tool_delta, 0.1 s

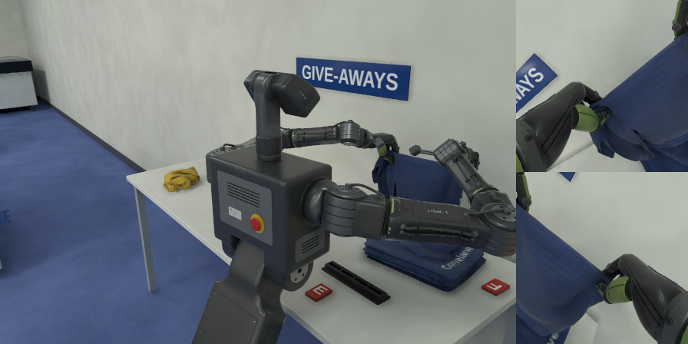R 601 469 1230, 30 87 39, 54 -49 69, 0, tips 19 49 120, 19 64 127, 3 60 125, -13 54 122, -28 55 109. L 448 473 1401, 42 88 24, -75 48 -46, 1, tips 19 -46 121, 22 -64 127, 5 -60 126, -13 -53 122, -28 -55 109. Base. Camera 828, -1 34 94, 100 3 0

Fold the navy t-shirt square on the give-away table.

R502515471502501500500t502531480i500470487m501486493r500500500l500500500 L499486470498500500499t502467478i498530486m500514493r500500500l500500500 B500500500
